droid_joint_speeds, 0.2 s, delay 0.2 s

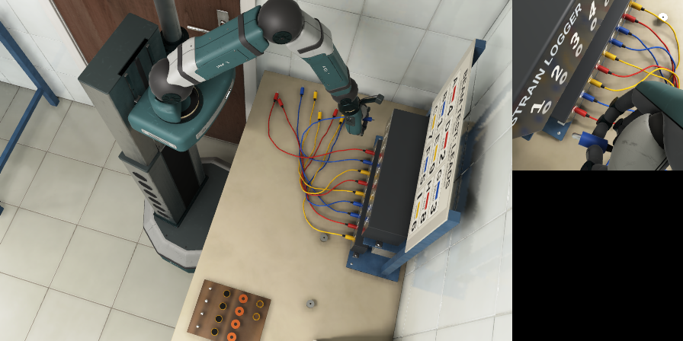R joints -31 46 109 6 124, 531 310 1056, 23 73 -64, 16 -68 -71, 1, tips 17 34 106, 20 57 108, 7 45 63. Torso joints 877. Base. Camera 575 -499 2420, -18 33 -93, 88 47 -1

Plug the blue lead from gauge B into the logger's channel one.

[0.01, 0.08, -0.13, 0.08, 0.01, 1.00, 0.003, -0.010, 0.005, 0.000, 0.008, 0.008, 0.000, 0.000, 0.000, 0.000, 0.000, 0.000, 0.00]
